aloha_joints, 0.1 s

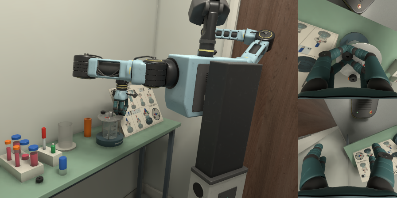R joints -2 125 24 115 -50 92 124, 367 -301 411, 0 0 -100, 0 100 0, 112, tips 19 -66 131, 19 66 131, -19 66 131, -19 -66 131. L joints 90 53 -100 112 -94 81 -168, 438 192 162, 0 0 -100, -68 74 0, 0, tips 19 3 127, 19 -4 130, -19 -3 129, -19 5 130. Torso joints 770. Base. Camera -627 680 546, 82 -51 -24, -51 -86 8
[1.579, 0.917, -1.751, 1.953, -1.634, 1.406, -2.928, 0.00, 0.019, 0.003, 0.127, 0.019, -0.004, 0.130, -0.019, -0.003, 0.129, -0.019, 0.005, 0.130, -0.029, 2.179, 0.421, 2.014, -0.865, 1.604, 2.171, 1.00, 0.019, -0.066, 0.131, 0.019, 0.066, 0.131, -0.019, 0.066, 0.131, -0.019, -0.066, 0.131, 0.770, 0.000, 0.000, 0.000]

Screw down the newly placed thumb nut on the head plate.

[1.580, 0.917, -1.748, 1.951, -1.631, 1.409, -2.983, 0.10, 0.019, 0.014, 0.131, 0.019, -0.014, 0.131, -0.019, -0.015, 0.132, -0.019, 0.014, 0.131, -0.028, 2.178, 0.420, 2.015, -0.865, 1.604, 2.171, 1.00, 0.019, -0.066, 0.131, 0.019, 0.066, 0.131, -0.019, 0.066, 0.131, -0.019, -0.066, 0.131, 0.770, 0.000, 0.000, 0.000]
